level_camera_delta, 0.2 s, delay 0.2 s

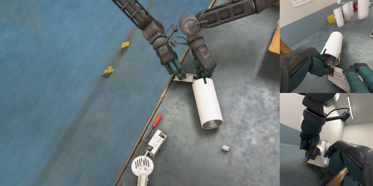R 66 1320 820, 48 63 -61, -1 -69 -72, 34, tips 16 22 124, 23 72 125, 6 71 125, -10 43 56. L 141 1321 803, -7 98 -16, -68 7 73, 0, tips 14 -42 125, 17 -52 126, 6 -44 68, -10 -41 60. Base. Camera 1352, -7 87 49, 100 8 0

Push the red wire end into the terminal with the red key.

R500500500500500500485t501530490i499484496m499487495r500499500 L493499501500500500500t502495498i501506498m500500500r500500500 B500500500
